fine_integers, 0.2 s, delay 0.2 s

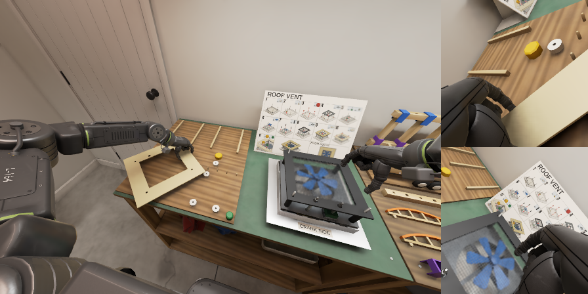R 436 -246 239, 0 0 -100, 94 34 -1, 46, tips 13 -1 104, 13 79 106, 5 37 62, -8 34 56, -17 33 50. L 560 309 41, 0 0 -100, -80 60 0, 34, tips 12 -8 104, 13 -70 105, 6 -38 53, -8 -36 47, -18 -35 43. Base. Camera 134 22 541, 71 19 -68, 26 -97 0
43640,-24630,23919,-18032,-25718,96,4645,1262,-123,10432,1258,7907,10552,539,3656,6208,-807,3384,5558,-1750,3260,5012,56004,30929,4067,14076,-28040,-10,3374,1215,-771,10441,1327,-7040,10531,567,-3769,5300,-846,-3626,4682,-1846,-3511,4309,0,0,0

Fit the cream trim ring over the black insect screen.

43647,-24634,23937,-18029,-25715,92,4634,1254,-83,10430,1265,7898,10549,540,3659,6201,-811,3391,5560,-1727,3252,5013,58066,35727,4071,20361,-23931,10,1855,1546,-3077,10114,1475,-4851,10226,569,-3774,5294,-856,-3566,4684,-1801,-3466,4356,-1,-2,3
